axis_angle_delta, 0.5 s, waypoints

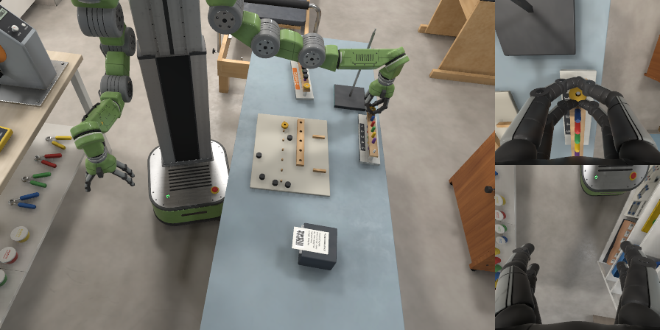R 423 -263 62, 0 0 -100, 0 100 0, 126, tips 18 -74 147, 18 74 147, -18 74 147, -18 -74 147. L 230 796 78, 0 0 -100, 34 94 0, 0, tips 20 1 145, 18 -5 145, -18 -5 145, -18 8 146. Base. Camera 1169 34 1143, -56 15 -82, 19 98 5

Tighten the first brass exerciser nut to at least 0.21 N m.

right position: 0.0 0.0 0.0; index: 0.0 0.0 0.0; middle: 0.0 0.0 0.0; ring: 0.0 0.0 0.0
left position: 0.2 0.0 0.1; rotation: 0.00 0.00 -1.00 63.4; gripper: 0.0; thumb: -0.1 -0.9 -0.5; index: 0.0 1.7 -1.0; middle: 0.0 1.7 -0.9; ring: 0.0 -1.9 -0.9
base: 0.0 0.0 0.0
